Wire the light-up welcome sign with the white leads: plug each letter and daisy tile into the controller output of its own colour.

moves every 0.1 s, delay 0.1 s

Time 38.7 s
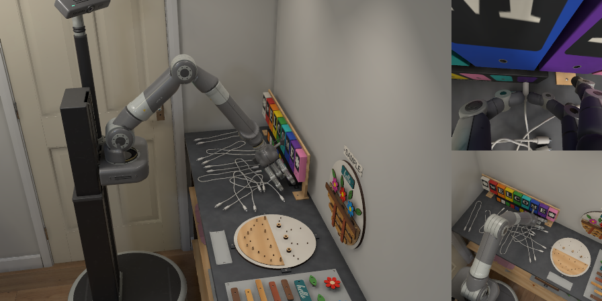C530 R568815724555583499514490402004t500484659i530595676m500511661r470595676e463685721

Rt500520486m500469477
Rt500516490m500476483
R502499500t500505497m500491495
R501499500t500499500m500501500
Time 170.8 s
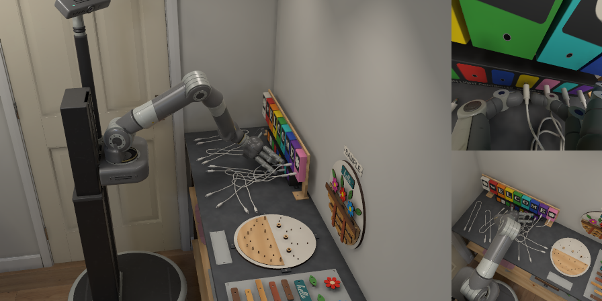C530 R564818758581558494512473404011t500482658i530625657m500516660r470625657e476700711

Rt500503500m500495500
Rt500505496i500498502m500489493r500498502
Rt500512492i500495505m500479486r500494505
Rt500517488i500491507m500472478r500491508
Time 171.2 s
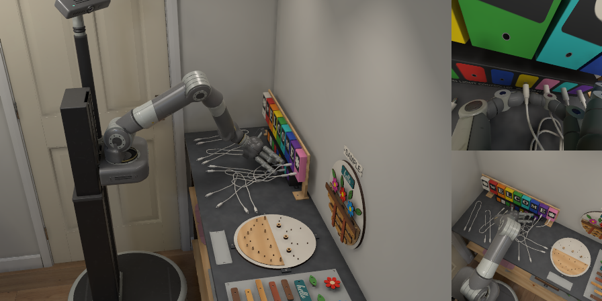C530 R564818758581558494512473404006t500483657i530623659m500513660r470623659e476700711

Ri500491507m500473480r500492507
Rt500519488i500492506m500472480r500492506
Ri500492505r500492506
Ri500492505r500494504
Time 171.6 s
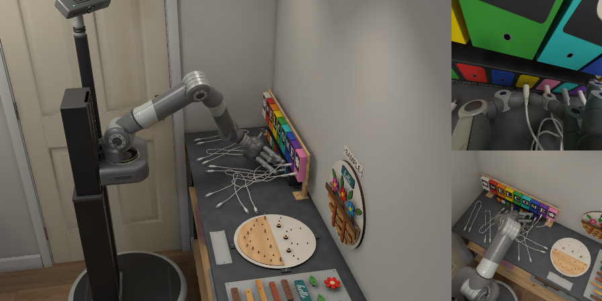C530 R564818758581558494512473404005t500484657i530613666m500512659r470612667e476700711

Ri500509493r500507495
Rt500518488i500516488r500507495
hold
Ri500508493r500507495
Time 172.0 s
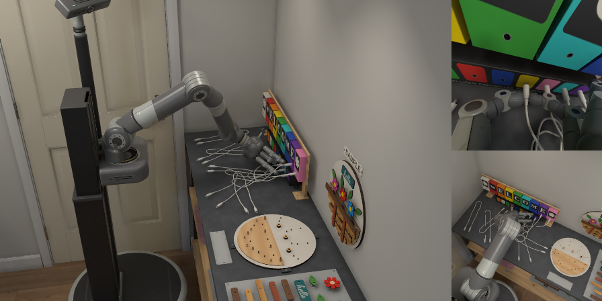C530 R564818758581558494512473404005t500484657i530621660m500512659r470614666e476700711

Rr500507494
hold
Rr500506494
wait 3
R500499499
R501499499
R504499499
R507498500
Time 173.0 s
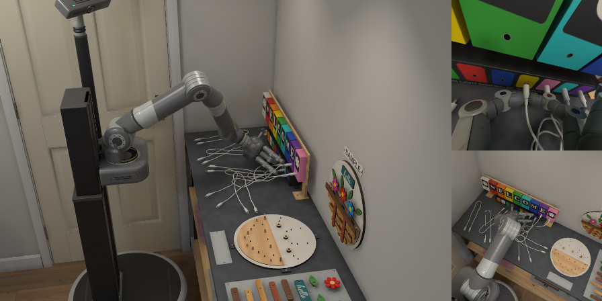C530 R564818758581558494512473404005t500484657i530626656m500512659r470617663e476700711

R511497500
R512497500
R510498499
R508499499
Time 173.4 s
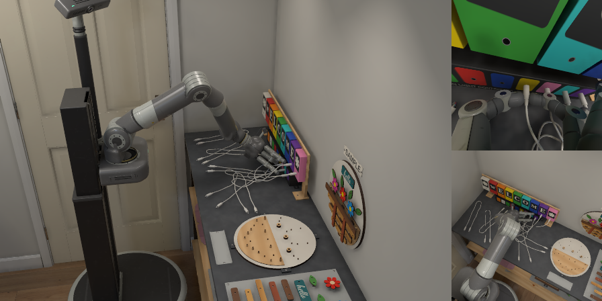C530 R566818759581559494512474404005t500484657i530626656m500512659r470617663e476700711

R507499499
R506499498
hold
hold
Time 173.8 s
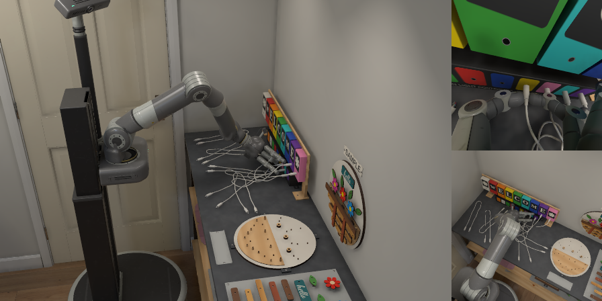C530 R566818759581558494512474404005t500484657i530626656m500512659r470617663e476700711

R504499499t500509495m500484492r500504497
R502500499t500500501m500499500r500501500
Rt500498500m500501500
R501499500t500497500m500503500
R495494499500500501500t500497500m500503500r500498502
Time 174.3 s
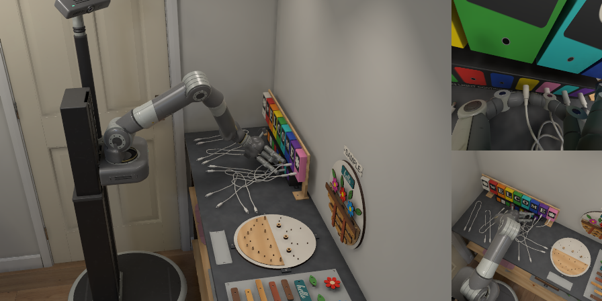C530 R566818758581558494512473404008t500482657i530626656m500513660r470618663e476700711

R487489498499501504500t500494500m500507500r500501500
R479484497499502508500i500499501r500505496
R476482496499504512500t500497500r500506495e480473499
R475483493498507516500e479474499
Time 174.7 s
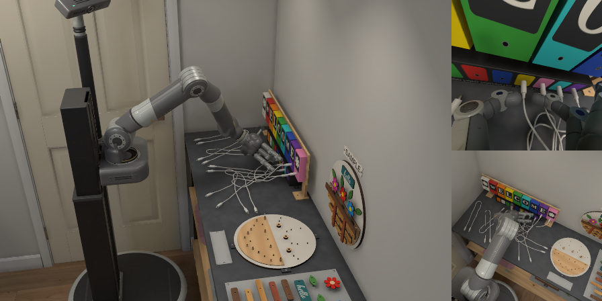C530 R559812757576565491512473404020t500477657i530626656m500520659r470620662e469690711

R475483490498509517500t500500501m500501501r500504497e482479496
R477485485500512516500e486485492
R480488476501517513500e489488492
R484491468502522508500
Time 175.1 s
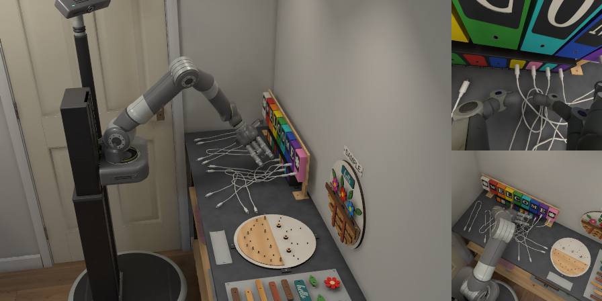C530 R549806753559578482505474403022t500476658i530625656m500521660r470623658e463684709

R488494461502526503500
R491496457502528500500
R493497456502529498500r500502498
R494497455502529497500
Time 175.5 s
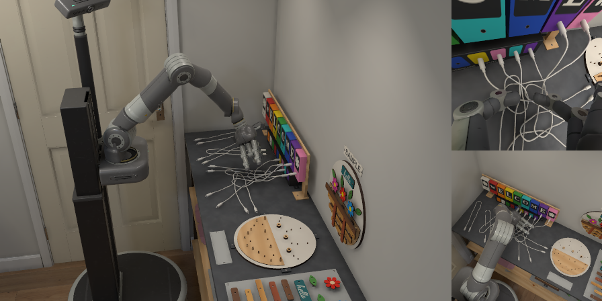C530 R543803736545583466471478407022t500476658i530625657m500521660r470623658e459680708

R493497454501529497500
R493496453500529497500e502502493
R493496455500529497500e504504489
R494497455500529497500e505504492
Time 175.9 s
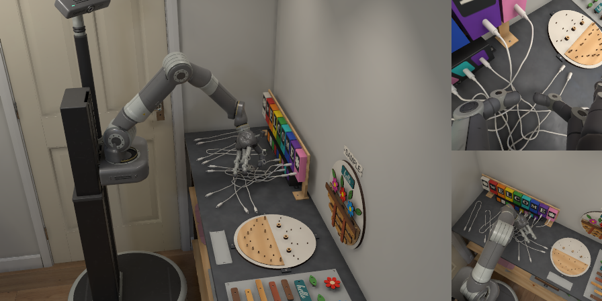C530 R539802716531582451433483428022t500476658i530625657m500521660r470623659e458679707

R494498455499528497500e505504495
R494500457498527497500e506506496
R494503460498525497500e508508495
R496508466499519498500
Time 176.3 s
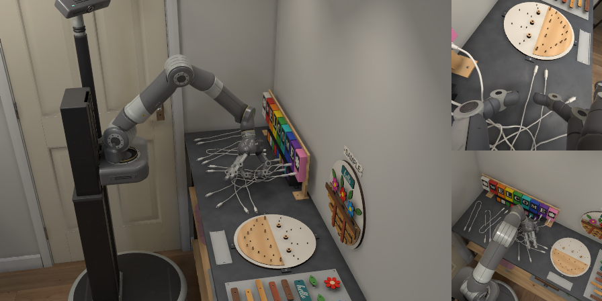C530 R536801696512581442408487463022t500476658i530625657m500521660r470623659e460681704

R498515473499514499500
R499524480499508499500
R501530487499503499500
R501522493
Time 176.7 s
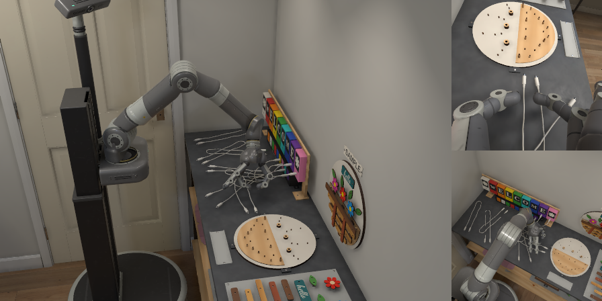C530 R534808683500580440402489486022t500476658i530625657m500521660r470623659e465686701

R500508498500500500500
hold
hold
R501509492
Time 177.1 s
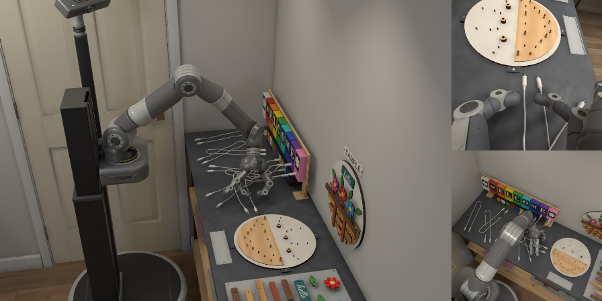C530 R535813681500579439401489487022t500476658i530625657m500521660r470623659e468689701

R502518484500499500500
R503520483
R502517487500499500500
R501515493
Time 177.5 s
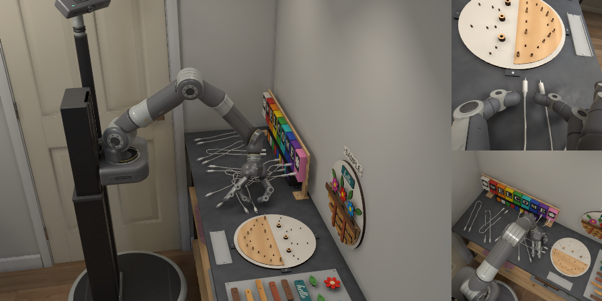C530 R535820676500579439402489486022t500476658i530625657m500521660r470623659e470693699

R500513497
R500508499
hold
hold
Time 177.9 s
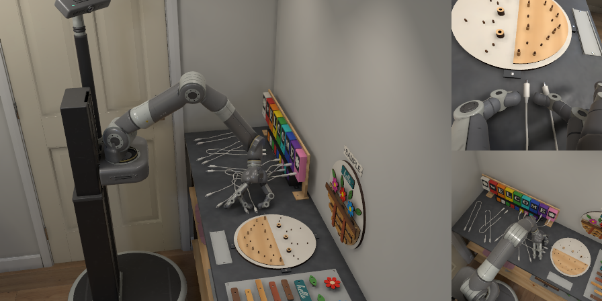C530 R536825674501579439402489485021t500477658i530625657m500521660r470623659e473696698

Rt500504501m500495500r500502498
hold
Rt500504500m500495499
Rt500504500m500495500
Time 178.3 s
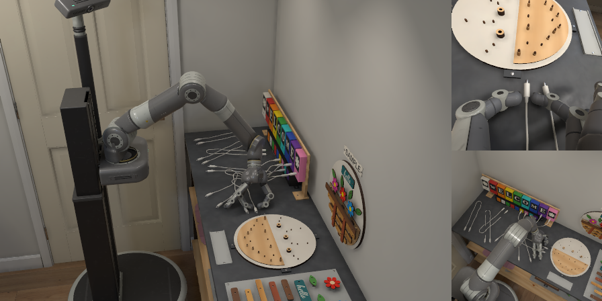C530 R536825674501579439402490485014t500480658i530625657m500517660r470623659e473696698

R499502499m500495500
Rt500503500m500495500
Rt500503500m500495500
Rt500504500m500495500
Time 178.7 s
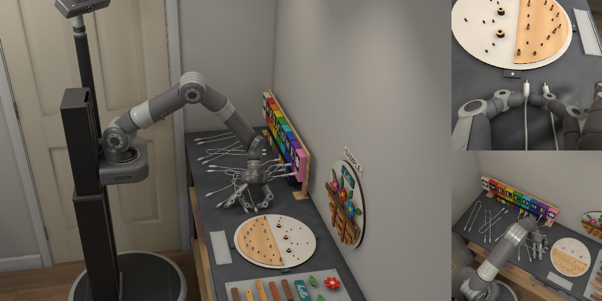C530 R536825674501579439402489485005t500483658i530625657m500512660r470623659e473696698

Rt500499500m500499499
Rt500506496i500496504m500488492r500499500
Rt500513491i500493506m500478484r500496503
Rt500518488i500493506m500471478r500493506
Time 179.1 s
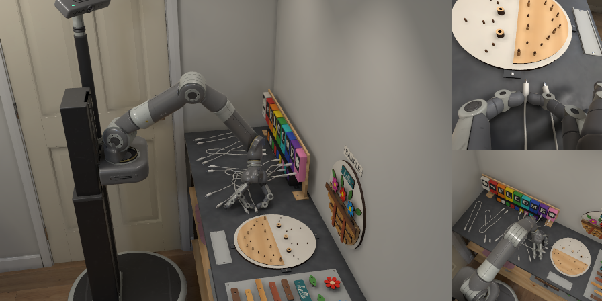C530 R536825674501579439402489485004t500483658i530624658m500511660r470622660e473696698

R499499499i500492506r500491507
R500494499t500520487i500492506m500470478r500491507
R500490500i500492506r500491507
R500489501i500492505r500492506
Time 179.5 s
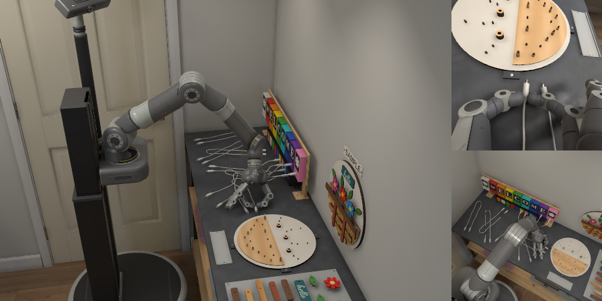C530 R536822674500579439402489485004t500483658i530612667m500510660r470612667e472694698

R500488501t500517489i500492505m500474482r500494504
R500488500t500514491i500492505m500479486r500495503
R500491500t500511493i500492505m500484490r500496502
Rt500510494i500492505m500485491r500501499
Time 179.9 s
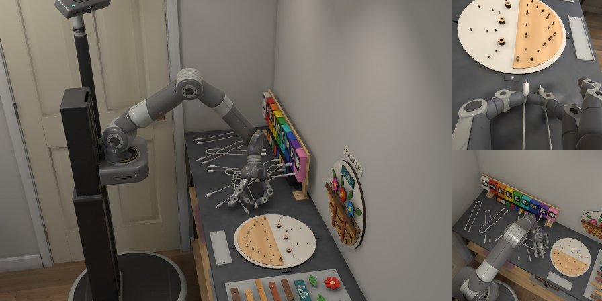C530 R536818674501579439402489485004t500483658i530604672m500510660r470603673e470692698

Ri500495502r500505497
hold
hold
R496484520501488500500i500498501r500504497e485483501
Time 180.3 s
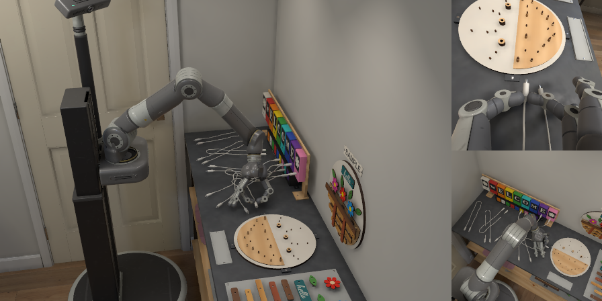C530 R536818674501579439402489485004t500483659i530597675m500510660r470605673e469691698

R493469540501476500500e470466505
R490465549501472500500t500512492i500497501m500483489
R492473551501472501500t500514491m500480487
R495482552501473501500t500516490m500477485
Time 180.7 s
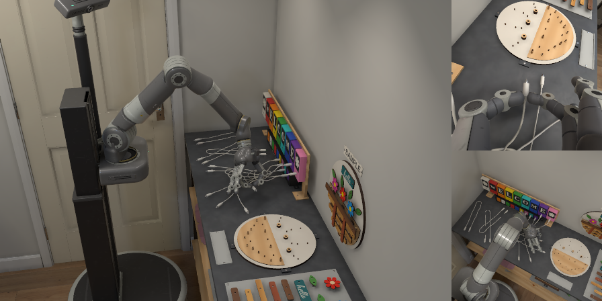C530 R533805694524580445415489448004t500483658i530594676m500510660r470602674e456677701

R495487554501474501500t500517488m500474482
R495491556501474501500t500519487m500472479e485489506
R497494558501474501500t500520486m500471478e490493505
R499498557501474501500e495497506
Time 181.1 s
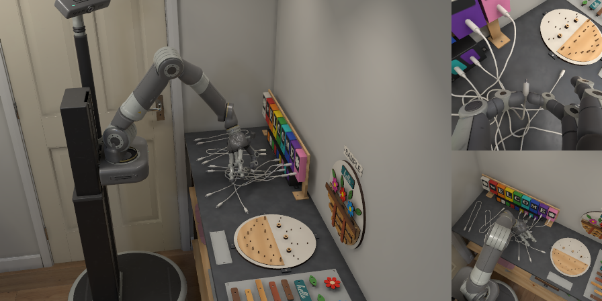C530 R532800716540581458439489421004t500483659i530594676m500511661r470602674e450673705

R501502557501474501500e501500505
R505507556501474501500
R509512554501474501500
R513515551501475501500
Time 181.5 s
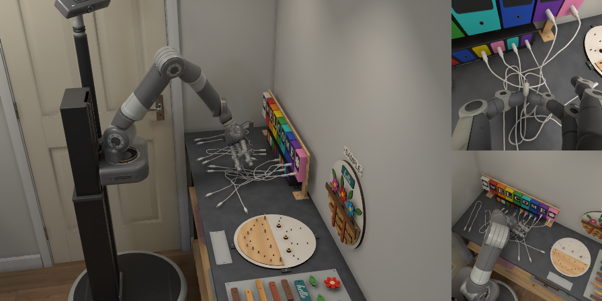C530 R533802742552582477476488404004t500484659i530594676m500511661r470602674e451673707

R517517547501478501500
R522518540501482500500e527524499
R525518533502486500500
R527516523501491500500
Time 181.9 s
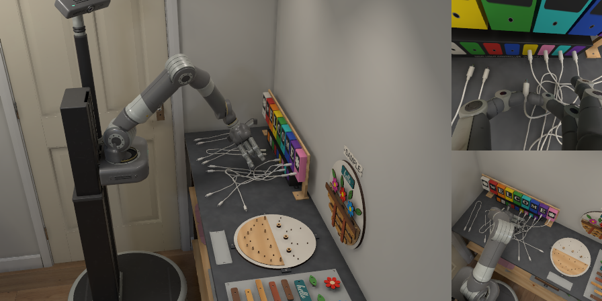C530 R543810764556583496509489401004t500484659i530594676m500511661r470602674e464684709

R528514515501494500500
R528511509
R525508504
R515505501
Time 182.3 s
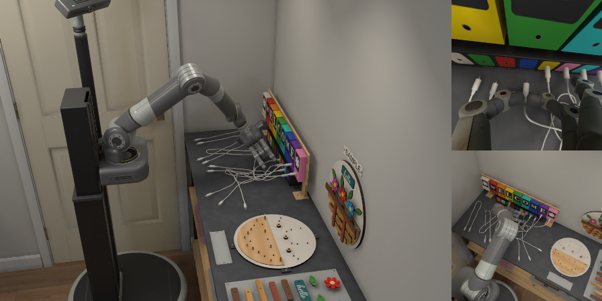C530 R553815769555583499515489402004t500484659i530594676m500511661r470602674e470691710

Rt500520487
R501499499t500516490i500499501m500475483r500505497
R501499499500499499500t500518488i500499500m500472480
Rt500520487m500470478r500505497
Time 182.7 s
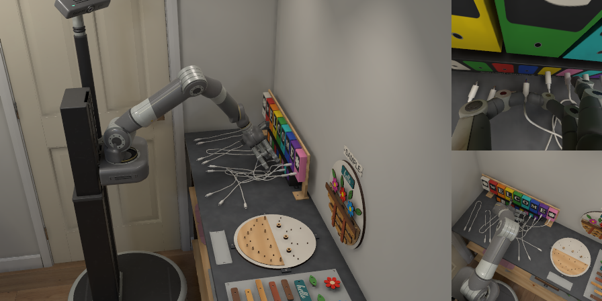C530 R556816769556583499515489402004t500484659i530594677m500511661r470604673e472694710

R500500500t500521486i500501500m500469476
Ri500507497r500507495
Ri500517491r500507495
Ri500518490r500507495
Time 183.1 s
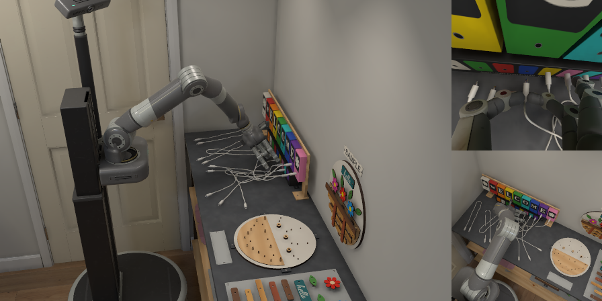C530 R556816769556583499515489402003t500484659i530600674m500511661r470608670e472694710

Ri500518489r500507495
Ri500517487r500507495
Ri500513489r500507495
Rr500507494
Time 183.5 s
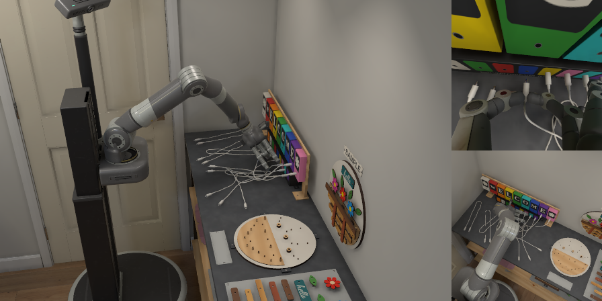C530 R556816769556583499515489402003t500484659i530620661m500511661r470615665e472694710

Rr500507494
Rr500509492
R500500501
hold
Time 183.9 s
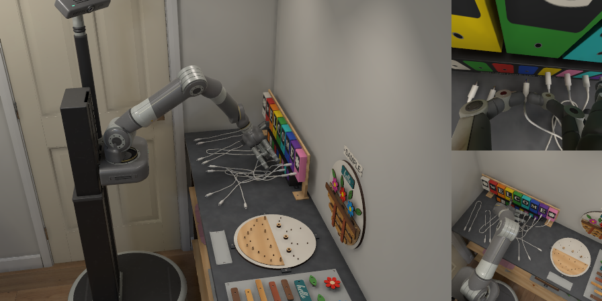C530 R556816769556583500515489402003t500484659i530626656m500511661r470625657e472694710

hold
hold
R506499501
R511498502
R510499502
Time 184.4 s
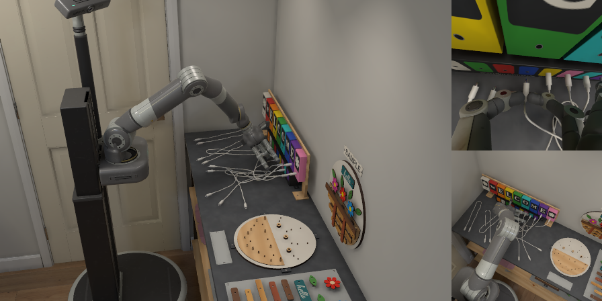C530 R557816770556583499515489402003t500484659i530626656m500511661r470626655e472694711

R507500502
R505500501
R505499500
R505499500
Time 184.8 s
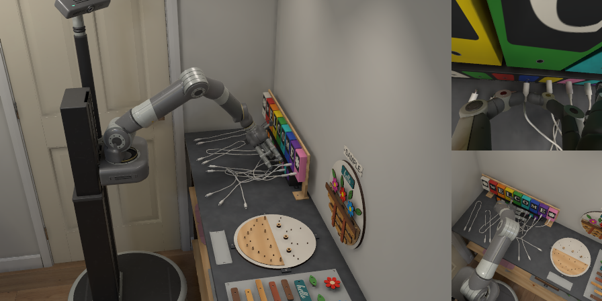C530 R560816770556583499515489402003t500484659i530626656m500511661r470626655e473696711

R506499499
hold
hold
R502500500500500500500t500516490m500475483
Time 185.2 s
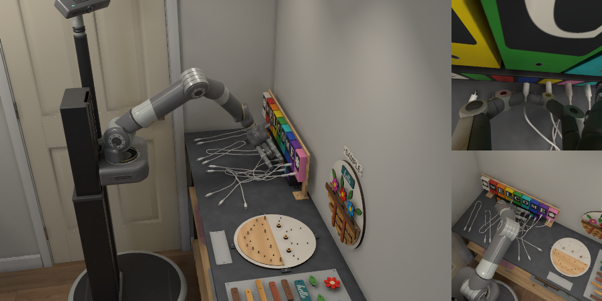C530 R561815770556583500515489402003t500484659i530626656m500511661r470626655e474696711

R501500500t500506497m500491495
Rt500499500m500501500
R501500500500500499500t500498500m500502500
R501502500498500493500t500496500m500504500e499499507
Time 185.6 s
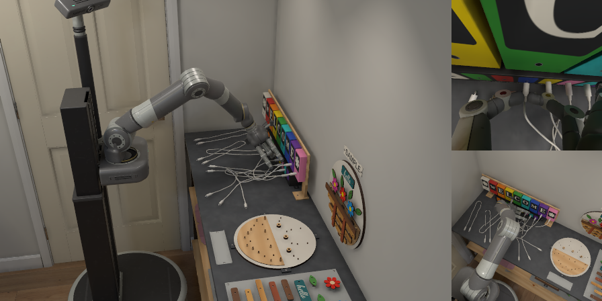C530 R561815770556583500515489402005t500483659i530626656m500511661r470626655e473696711

R500504500496500487500t500495500m500505500
R499504500495499485500t500493499i500499501m500509499r500499501
R500503500495498485500t500495499
R500504499495498484500t500498499
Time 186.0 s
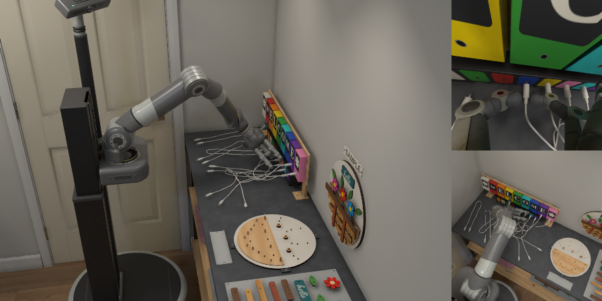C530 R561817770570571496514481403017t500478659i530625656m500518660r470626656e473696716

R500504500495498485500r500499501
R500503501497499491500
hold
hold
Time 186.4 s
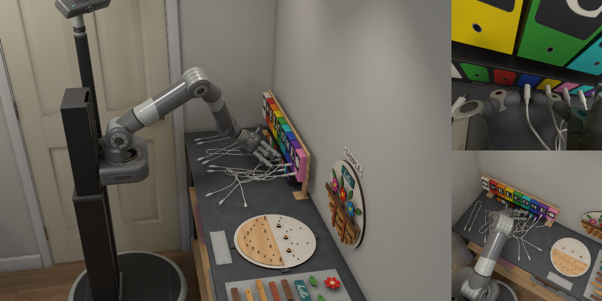C530 R562818770581558494512473404021t500477658i530625656m500521660r470625657e475700721

hold
Rt500505500m500496500
Rt500506500m500495500
Rm500495500
R500500499t500504500m500495500
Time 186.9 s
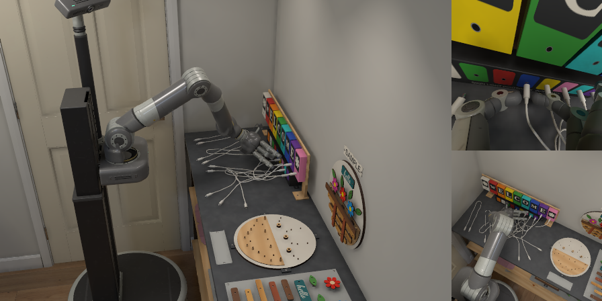C530 R562818770581558494512473404015t500480658i530625656m500518660r470625657e475700721

Rt500503500m500495500
Rt500499500m500498500
Rt500505496i500497503m500490494r500498502
Rt500512492i500493506m500479486r500495505
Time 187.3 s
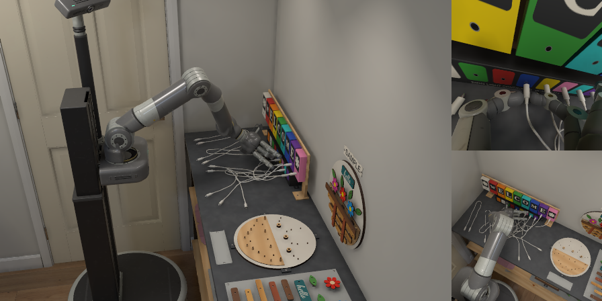C530 R562818770581558494512473404009t500483658i530625656m500515661r470625657e475700721

Rt500518488i500493506m500472480r500491508
Rt500517489i500492506m500474482r500491507
R499499501t500518489i500492506m500473481r500492506
Ri500492506r500492506
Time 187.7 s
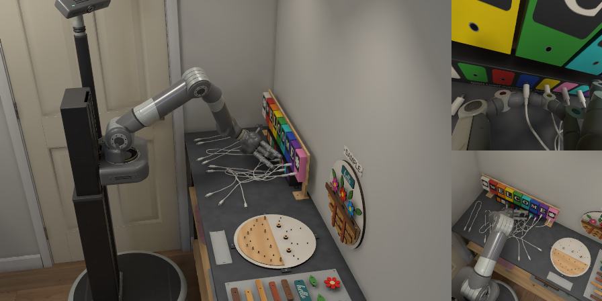C530 R562818770581558494512473404005t500484657i530618663m500512659r470617664e475700721

Ri500492505r500492505
Ri500492505m500472481r500492505
Ri500492505
Rt500518489i500492505m500471480r500494503
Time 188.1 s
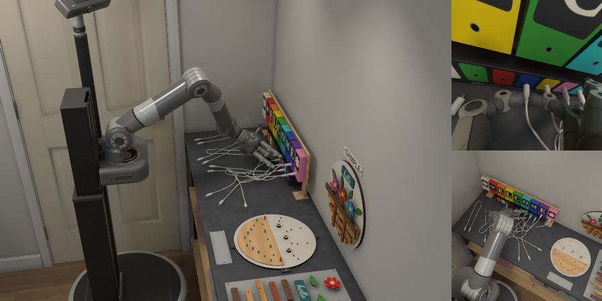C530 R562818770581558494512473404005t500484657i530608669m500513659r470607671e475700721

R499499500i500492504r500494503
hold
Rt500519488i500496502m500470479r500494503
Ri500496502
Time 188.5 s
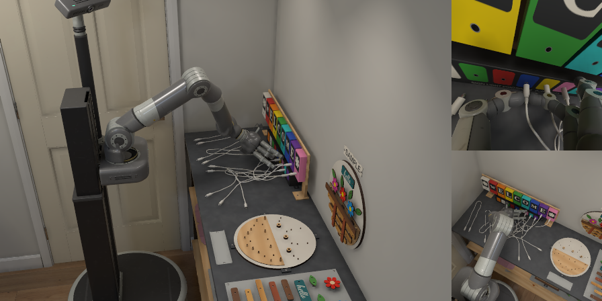C530 R562817770581558494512473404005t500484657i530598675m500512660r470601673e475700721

hold
Ri500516490r500517489
Ri500518490
Ri500518489r500517488
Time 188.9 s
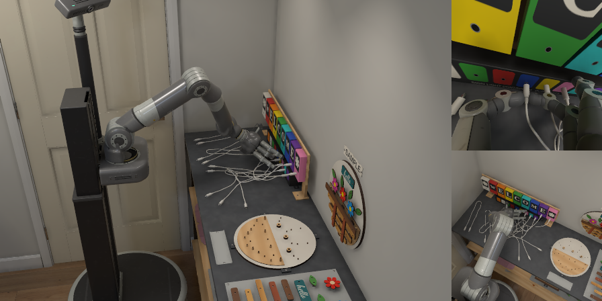C530 R562817770581558494512473404005t500485657i530603672m500513660r470607670e475700721

Ri500516488r500514489
Ri500514489
R500500499r500507495
Rr500503497
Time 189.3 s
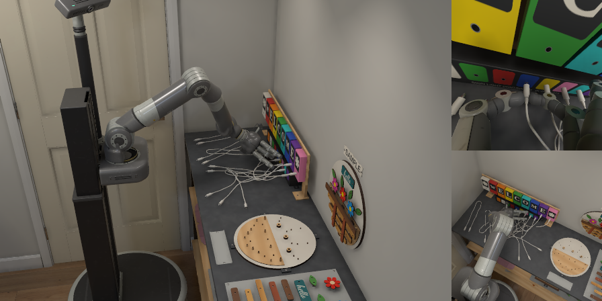C530 R562817770581558494512473404005t500485657i530622659m500513660r470623658e475700721

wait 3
R501499499
R502499499
R505498499
R508498500
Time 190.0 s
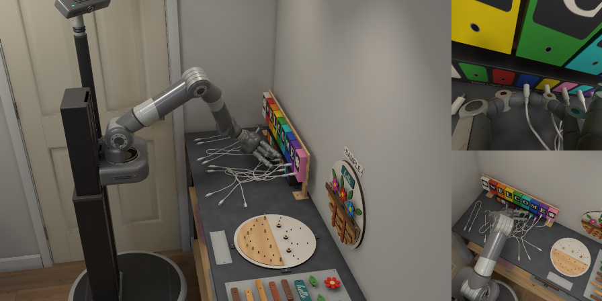C530 R562817770581558494512473404005t500485657i530626655m500513660r470626655e475700721

R512498500
R514498499
hold
R510499499
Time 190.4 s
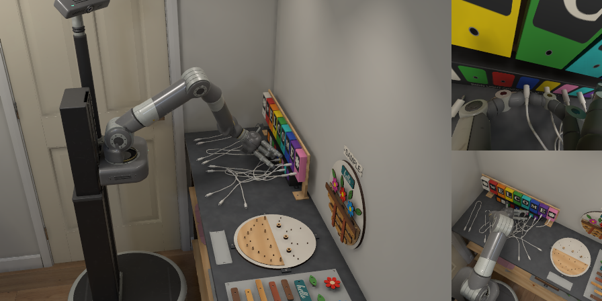C530 R563817770581559494512473404005t500485657i530626655m500513660r470626655e475700721

R507499498
R506498498
hold
hold
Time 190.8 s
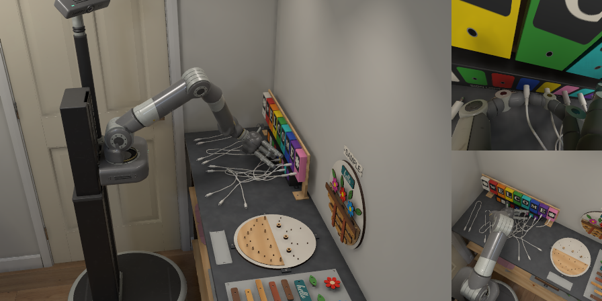C530 R564817770581559494512473404005t500484657i530626655m500513660r470626655e475700721

R504499499t500510495m500483491
R501499500t500499500m500499500
R501499500t500498500m500501500
R500498500t500497500m500502500
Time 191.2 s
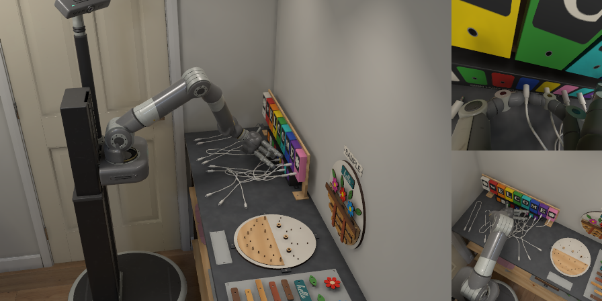C530 R564817770581558494512473404008t500483658i530626655m500514660r470626655e475700721

R493493500500501501500t500497500m500503500
R485487498500501504500t500494500m500507500
R478482497499502510500t500496500i500499501r500499501e484476494
R474481497498505515500e482475493
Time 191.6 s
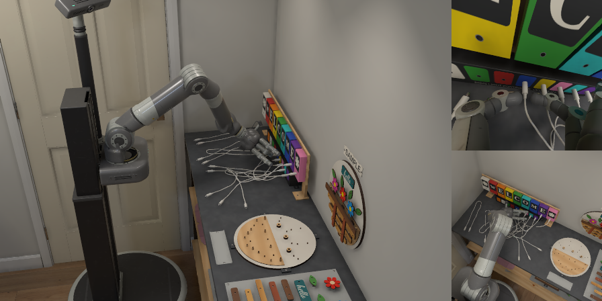C530 R559813769578562493512473404016t500479658i530626655m500518660r470626655e472696721

R473481502499507517500e485480493
R473482510500508517500i500499501e488486496
R476483523502509514500r500500501
R479486536505511509500
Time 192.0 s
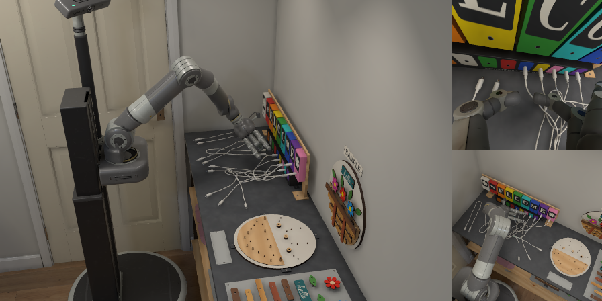C530 R547805772561578485508476403021t500477657i530625656m500521660r470625656e465687719

R484490547506513502500
R489496551507513497500
R495505544506510496500
R500513531504508497500
